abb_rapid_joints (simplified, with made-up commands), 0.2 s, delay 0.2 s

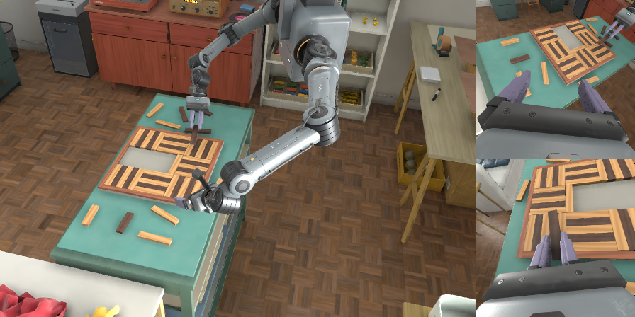R joints 42 33 -65 102 -44 -14 -129, 453 45 96, 17 75 -64, 97 -23 0, 22. L joints 95 80 -114 66 -45 59 -146, 499 548 215, 41 -71 -57, -87 -50 0, 94. Torso joints 466. Base. Camera 533 1510 1234, -13 -73 -67, -99 15 4
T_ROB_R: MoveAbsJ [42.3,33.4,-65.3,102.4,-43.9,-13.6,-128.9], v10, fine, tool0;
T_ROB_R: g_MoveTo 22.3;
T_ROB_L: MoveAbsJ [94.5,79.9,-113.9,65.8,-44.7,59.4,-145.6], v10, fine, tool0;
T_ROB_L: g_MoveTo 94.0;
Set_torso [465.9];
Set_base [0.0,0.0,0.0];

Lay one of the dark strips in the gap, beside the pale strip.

T_ROB_R: MoveAbsJ [47.2,18.8,-67.5,84.0,-40.8,-17.3,-129.2], v400, fine, tool0;
T_ROB_R: g_MoveTo 16.4;
Set_base [0.2,-0.1,0.0];
